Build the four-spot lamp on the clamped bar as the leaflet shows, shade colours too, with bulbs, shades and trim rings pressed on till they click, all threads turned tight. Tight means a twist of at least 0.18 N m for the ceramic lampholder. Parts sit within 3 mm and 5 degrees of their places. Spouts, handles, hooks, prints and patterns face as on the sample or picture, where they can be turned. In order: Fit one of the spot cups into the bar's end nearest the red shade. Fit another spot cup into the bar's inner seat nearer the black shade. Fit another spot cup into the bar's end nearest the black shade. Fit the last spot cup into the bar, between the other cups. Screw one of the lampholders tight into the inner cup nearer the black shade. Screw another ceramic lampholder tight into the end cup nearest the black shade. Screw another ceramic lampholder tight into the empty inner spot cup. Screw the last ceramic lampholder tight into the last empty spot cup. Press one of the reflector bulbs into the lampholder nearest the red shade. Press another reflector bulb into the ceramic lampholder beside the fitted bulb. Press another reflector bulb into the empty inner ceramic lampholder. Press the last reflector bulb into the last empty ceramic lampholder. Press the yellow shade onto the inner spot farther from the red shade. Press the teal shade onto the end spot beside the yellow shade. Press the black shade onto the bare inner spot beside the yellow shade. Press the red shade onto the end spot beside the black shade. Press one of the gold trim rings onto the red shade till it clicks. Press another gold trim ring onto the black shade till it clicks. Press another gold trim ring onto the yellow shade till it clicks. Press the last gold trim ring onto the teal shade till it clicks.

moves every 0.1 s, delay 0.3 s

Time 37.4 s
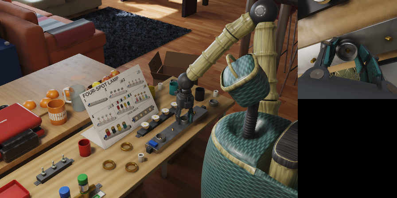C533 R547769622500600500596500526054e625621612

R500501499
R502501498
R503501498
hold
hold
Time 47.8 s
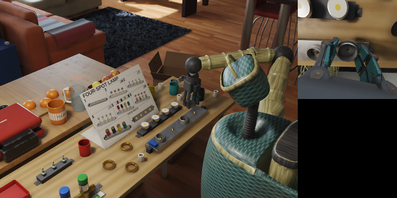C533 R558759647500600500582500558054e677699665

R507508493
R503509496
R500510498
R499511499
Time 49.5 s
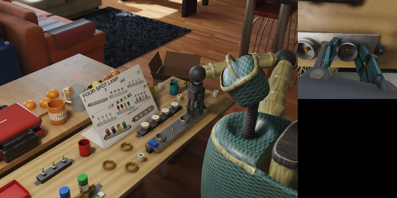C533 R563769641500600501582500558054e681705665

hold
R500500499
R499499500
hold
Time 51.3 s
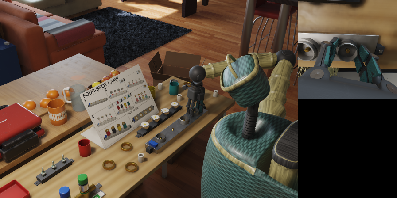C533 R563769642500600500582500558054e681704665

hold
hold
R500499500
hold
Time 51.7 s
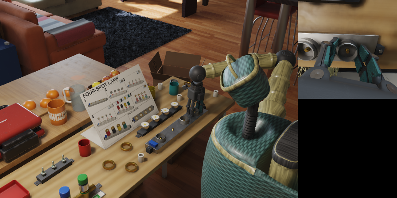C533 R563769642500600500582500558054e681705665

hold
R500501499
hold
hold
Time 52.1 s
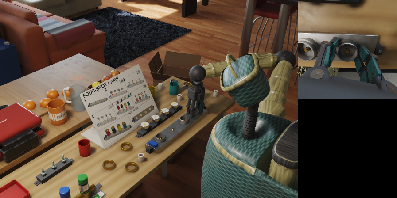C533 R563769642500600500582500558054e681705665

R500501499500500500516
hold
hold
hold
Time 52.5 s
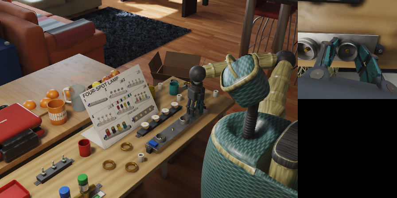C533 R563769642500600500582500558058e681705665

R500493500
R500483500
R498474504500500500505
R496469511
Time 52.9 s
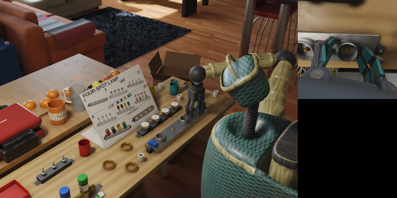C533 R563768642500600500582500558070e681705665

R493472523
R490481536
R488491546e491496503
R487497549e489499505
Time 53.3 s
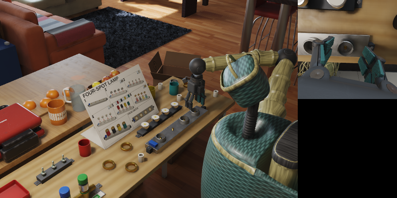C533 R562756647500600500582500558075e681701664

R486500550
R486501551
R486501550
R487501550
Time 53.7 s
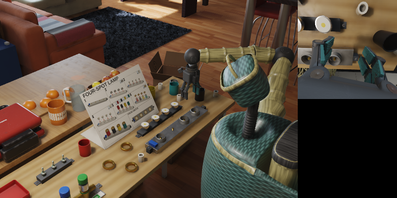C533 R556754668500600499582500558075e676699665

R487501551e480495506
R486501551e478495506
R486501550e476494506
R486501550e474494506
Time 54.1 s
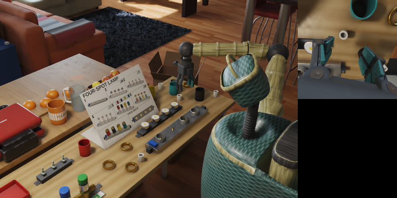C533 R550754690500600499581500558075e668696667

R486501550e472494506
R486502550e470496506
R487505548e469499507
R488510545e470502507
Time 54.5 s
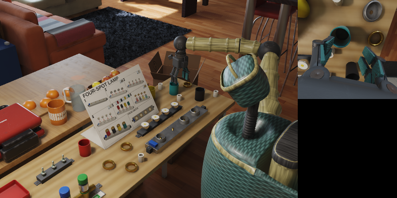C533 R544754712500600499581500558075e656693670

R490515535
R494519523
R497518512
R498514505
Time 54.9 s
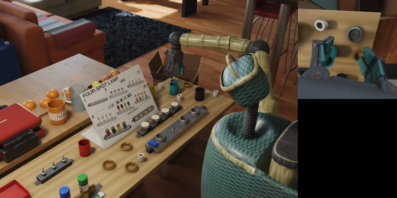C533 R538759732500600499582500558075e644693673

R499508501
hold
hold
hold
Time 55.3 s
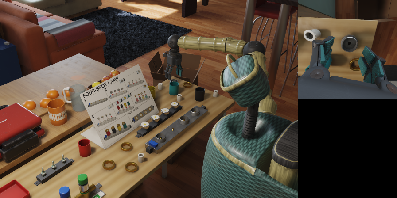C533 R538764734500600500582500558075e641695674

hold
R500500499
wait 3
R501507502
R502515505
R502520504
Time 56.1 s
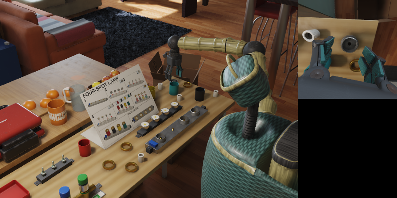C533 R538764734500600500582500558075e641695674

R501519502e500509503
R500514499e500509503
R500510499
R500505499
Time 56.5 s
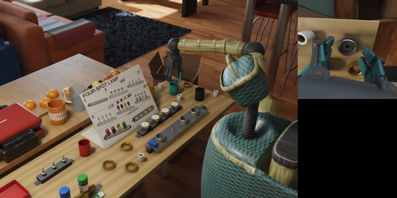C533 R539771736500600500582500558075e641698675

hold
hold
R500499500500500500460
R500499500500500500460
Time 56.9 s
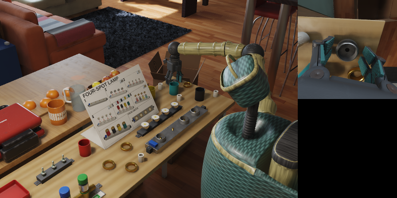C533 R539775736500600500582500558075e641699675

R500499499500500500460
R500499499500500500460
R500500499500500500490
R499499500500500500490
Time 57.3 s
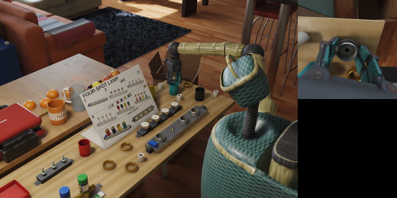C533 R539775736500600500581500558054e641699675

R499499499500500500490
hold
R500499499
hold
hold
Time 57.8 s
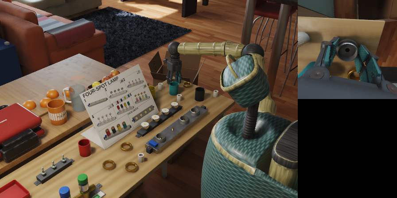C533 R539775736500600500582500558053e641699675

hold
R500487499
R500474498500499500500
R499460493500498500500e503487496
R497455486500497499500e505485494
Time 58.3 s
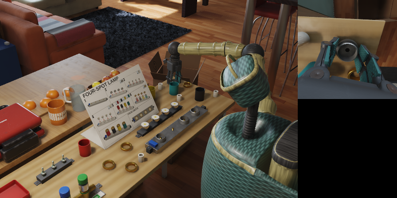C533 R539774736500600500582500558053e641699675

R496459474500496499500e508486494
R495469462500496500500
R494484452500496500500
R493496446499496500500
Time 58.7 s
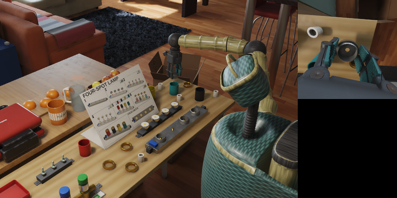C533 R538756730500600500579500561053e644693672

R492502444499496500500e511498497
R492503444499496500500e509500498
R493504443499496500500e506499498
R493504442499496500500e504497498
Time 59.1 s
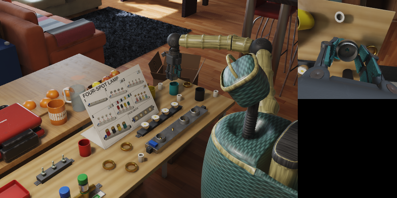C533 R535753708500600501575499566053e650690670

R492503443499496500500e501495498
R492503443499496500500e497494498
R493504443499496500500e495493498
R493504444499496500500e493492498
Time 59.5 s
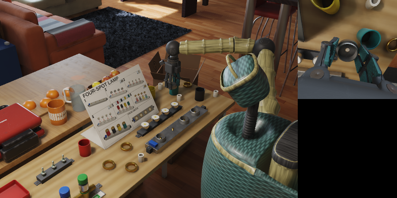C533 R533754684500600501571499570053e652688669

R492503443499496500500e490491498
R492503442499496500500e486490498
R492503443499497500500e484488498
R492504443499496500500e481486497
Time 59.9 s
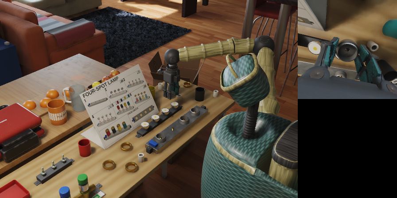C533 R530756659500600501567499575053e649684668

R493504443499496500500e478486496
R492504444499496500500e476486496
R493503446499496500500e474485495
R493503448499496500500e473485494
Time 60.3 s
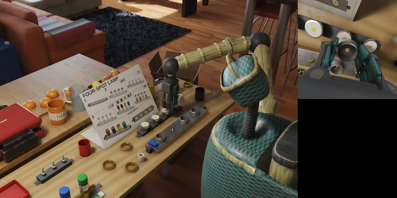C533 R527757635500600501562499578053e641678666

R494503456498497500500e476487495
R495502465499498500500e480490496
R497502477499499500500e486494497
R498501486
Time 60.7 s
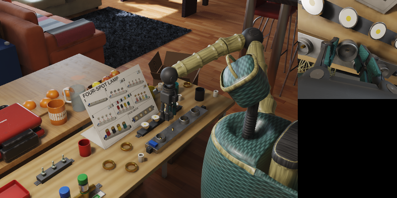C533 R525759614500600501558499581053e630671664

R499500493
hold
hold
hold
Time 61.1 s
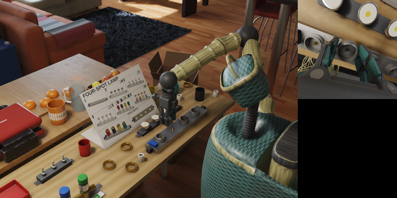C533 R524759607500600500557499582053e625669663

hold
R506502496
R513505493
R516506492
R514507492500499500500
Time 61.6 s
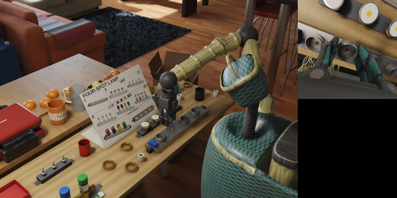C533 R525760606501600500557500582053e626669663

R508509495
R504510498e499506504
R501511499
R500510499
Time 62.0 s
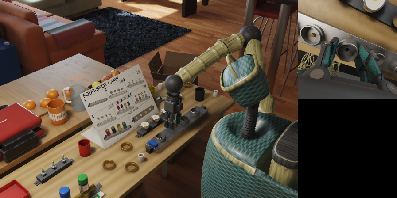C533 R531763603500600500557500582053e629670663

R499509498
R499507498
R499506498
R499505498
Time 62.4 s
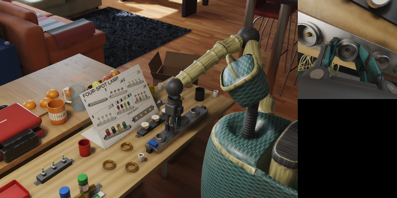C533 R531767603500600500557499582053e627671664

hold
hold
R501502499
R503501500
hold
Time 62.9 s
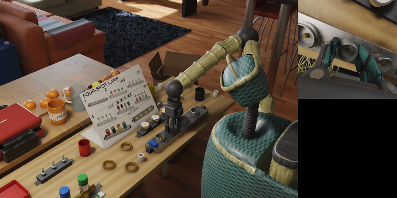C533 R531769603500600500557500582053e626672664

R502501500
hold
R502501500
hold
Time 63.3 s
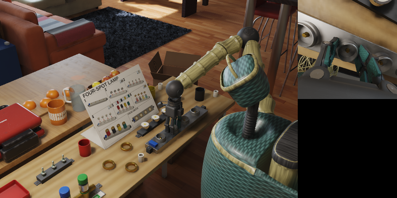C533 R531769603500600500557500582053e627672664

R500500500
R499499500
R499500500
R499501500
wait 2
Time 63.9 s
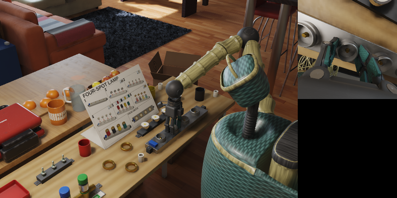C533 R531769604500600500557500582053e627672664

R499500499
R499499499
R500500499
R500501500
R500501500
